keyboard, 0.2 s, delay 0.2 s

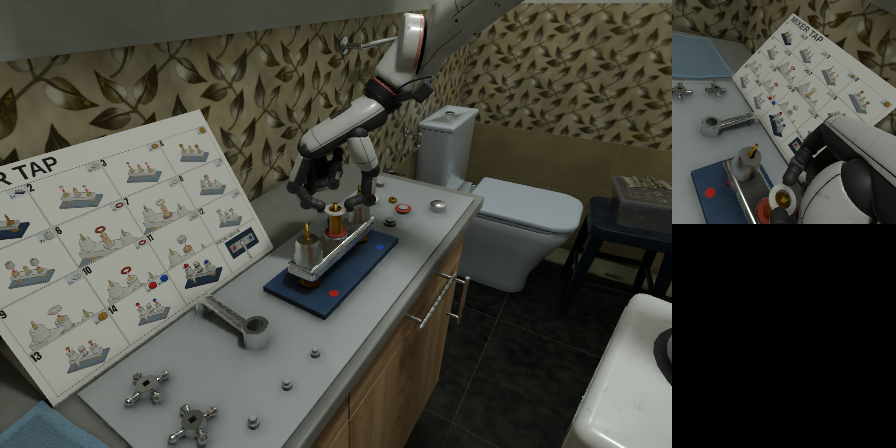R -10 328 586, -1 99 -14, -100 -1 -2, 17, tips 24 38 155, 25 90 157, 9 62 96, -14 59 85, -30 57 77. Base. Camera 453, -1 52 86, 100 2 0

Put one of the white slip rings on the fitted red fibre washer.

> f3 w1 x15
